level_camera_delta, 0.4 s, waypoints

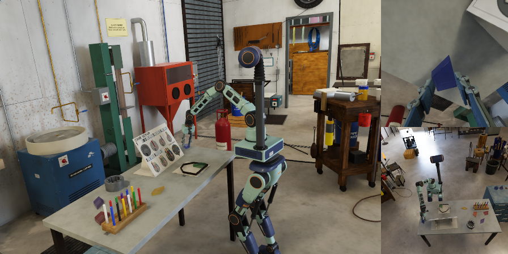R -98 794 2279, -18 94 30, -91 -4 -41, 45. Base. Camera 850, -2 28 96, 100 8 0

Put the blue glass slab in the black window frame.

R512462415481545522489
